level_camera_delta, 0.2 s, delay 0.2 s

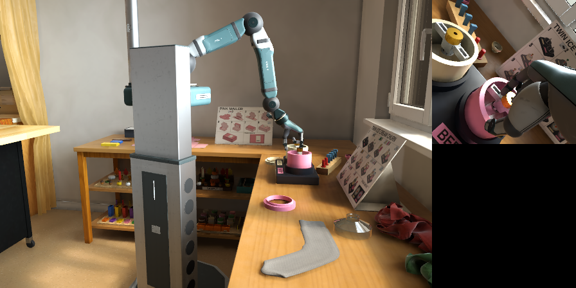R 362 317 1555, 0 100 0, 100 0 3, 32, tips 15 14 124, 17 79 126, 6 44 74. Base. Camera 1224, 0 19 98, 100 1 0

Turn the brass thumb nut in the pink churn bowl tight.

R507500475500505500502t500499500i499504500m500500500 B500500500
